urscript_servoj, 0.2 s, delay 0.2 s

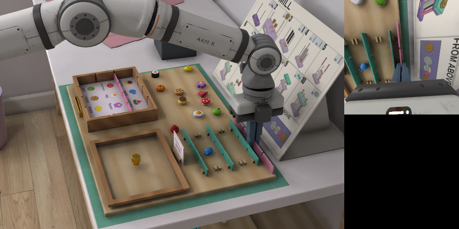R joints 12 70 43 0 68 -101, 786 -160 31, -1 0 -100, 100 -3 -1, 2. Torso joints 488. Base. Camera 281 -1076 795, 26 79 -56, 95 -32 -1
servoj([0.2177, 1.2167, 0.7467, 0.0022, 1.1858, -1.7633])
rq_move(250)
set_torso([0.488])
set_base([0.000, 0.000, 0.0000])

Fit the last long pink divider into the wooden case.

servoj([0.2095, 1.1214, 0.8077, 0.0022, 1.2199, -1.7548])
rq_move(255)
